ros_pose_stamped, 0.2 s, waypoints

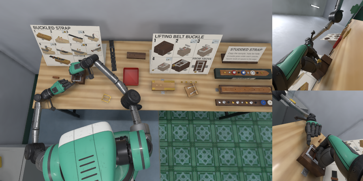R 601 136 65, -1 25 -97, -3 97 25, 0, tips 21 44 80, 17 51 125, 6 43 74, -10 40 66, -22 39 60. L 557 168 49, 50 -71 -49, 11 61 -78, 2, tips 15 -35 123, 16 -60 125, 6 -45 63, -10 -42 56, -22 -42 51. Base. Camera 121 -187 1149, 28 -5 -96, -16 -99 1
right_pose: {position: {x: 0.6011, y: 0.1360, z: 0.0647}, orientation: {x: 0.015, y: -0.992, z: -0.128, w: 0.002}}
right_gripper: {position: 0.0000}
right_thumb: {thumb_x: 0.0207, thumb_y: 0.0442, thumb_z: 0.0801}
right_index: {index_x: 0.0167, index_y: 0.0508, index_z: 0.1253}
right_middle: {middle_x: 0.0061, middle_y: 0.0434, middle_z: 0.0744}
right_ring: {ring_x: -0.0095, ring_y: 0.0404, ring_z: 0.0664}
right_little: {little_x: -0.0222, little_y: 0.0388, little_z: 0.0598}
left_pose: {position: {x: 0.5568, y: 0.1677, z: 0.0489}, orientation: {x: -0.066, y: 0.861, z: -0.434, w: 0.255}}
left_gripper: {position: 0.0023}
left_thumb: {thumb_x: 0.0149, thumb_y: -0.0352, thumb_z: 0.1235}
left_index: {index_x: 0.0161, index_y: -0.0602, index_z: 0.1245}
left_middle: {middle_x: 0.0063, middle_y: -0.0448, middle_z: 0.0627}
left_ring: {ring_x: -0.0100, ring_y: -0.0416, ring_z: 0.0563}
left_little: {little_x: -0.0218, little_y: -0.0418, little_z: 0.0510}
base: {forward: 0.0000, left: 0.0000, turn_left: 0.000}

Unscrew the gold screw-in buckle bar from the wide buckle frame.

right_pose: {position: {x: 0.6022, y: 0.1356, z: 0.0629}, orientation: {x: 0.014, y: -0.992, z: -0.127, w: 0.002}}
right_thumb: {thumb_x: 0.0207, thumb_y: 0.0443, thumb_z: 0.0800}
right_index: {index_x: 0.0159, index_y: 0.0535, index_z: 0.1249}
right_middle: {middle_x: 0.0061, middle_y: 0.0431, middle_z: 0.0752}
right_ring: {ring_x: -0.0095, ring_y: 0.0404, ring_z: 0.0663}
right_little: {little_x: -0.0217, little_y: 0.0381, little_z: 0.0602}
left_pose: {position: {x: 0.5551, y: 0.1689, z: 0.0485}, orientation: {x: -0.066, y: 0.862, z: -0.434, w: 0.254}}
left_gripper: {position: 0.0000}
left_thumb: {thumb_x: 0.0179, thumb_y: -0.0543, thumb_z: 0.1164}
left_index: {index_x: 0.0191, index_y: -0.0412, index_z: 0.1165}
left_middle: {middle_x: 0.0062, middle_y: -0.0446, middle_z: 0.0631}
left_ring: {ring_x: -0.0104, ring_y: -0.0430, ring_z: 0.0555}
left_little: {little_x: -0.0215, little_y: -0.0417, little_z: 0.0509}
base: {forward: -0.0001, left: 0.0000, turn_left: 0.000}
